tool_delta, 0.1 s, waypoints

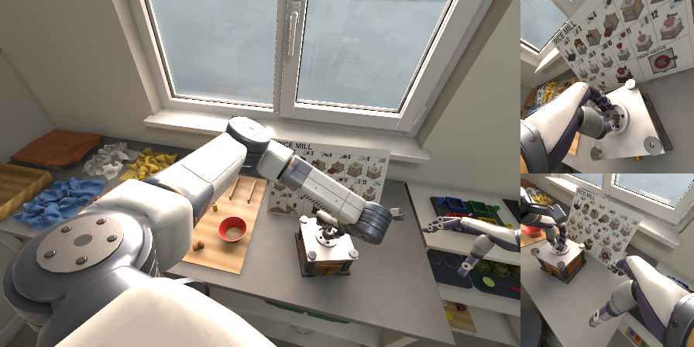R 469 531 278, -43 90 -8, -17 0 99, 96, tips 15 -12 123, 21 106 124, 4 106 125, -13 107 122, -28 104 102. L 217 604 375, -4 100 -2, 25 -1 -97, 19, tips 15 -30 124, 23 -63 125, 6 -65 125, -10 -43 56, -22 -42 51. Base. Camera 753, 0 69 72, 100 0 0

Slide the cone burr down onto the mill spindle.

R500499500499500500500t500500500i500500500r500500500l500500500 L500500510500500500485t500492498i499502500m500507497r499500500l501501500 B500500500
